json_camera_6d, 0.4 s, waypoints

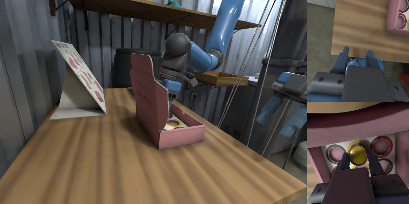R 16 41 482, -26 93 25, -37 -33 87, 46. L 288 56 340, -49 85 21, -32 -40 86, 45. Base. Camera 1068, 7 -94 -32
{"right": {"position": [0.016, 0.041, 0.482], "rotation": [-0.892, -0.131, -0.433, -0.372, -0.331, 0.867], "gripper": 0.046}, "left": {"position": [0.288, 0.056, 0.340], "rotation": [-0.813, -0.347, -0.467, -0.321, -0.401, 0.858], "gripper": 0.045}, "base": [0.000, 0.000, 0.000]}

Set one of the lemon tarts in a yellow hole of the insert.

{"right": {"position": [0.015, 0.064, 0.490], "rotation": [-0.891, -0.133, -0.433, -0.373, -0.329, 0.868], "gripper": 0.045}, "left": {"position": [0.288, 0.056, 0.340], "rotation": [-0.813, -0.347, -0.467, -0.321, -0.401, 0.858], "gripper": 0.045}, "base": [0.000, 0.000, 0.000]}
